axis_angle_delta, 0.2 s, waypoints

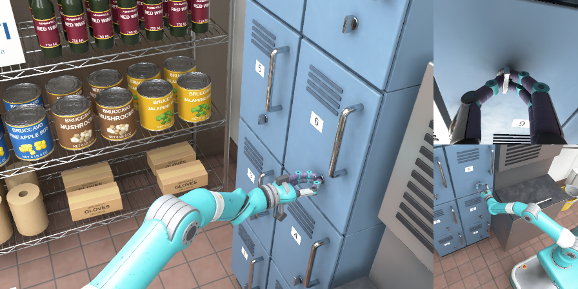R 319 -668 1041, 3 -100 0, 99 3 -17, 2, tips 0 -8 121, 10 9 123, -10 6 122. Camera -375 -70 1821, 72 -33 -61, -40 -91 2

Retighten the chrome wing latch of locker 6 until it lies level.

position: -0.2 -0.5 -0.1; rotation: -0.05 0.72 -0.69 0.3; gripper: 0.0; thumb: 0.0 2.4 -1.5; index: 0.0 -2.3 -1.2; middle: 0.0 -1.8 -1.0
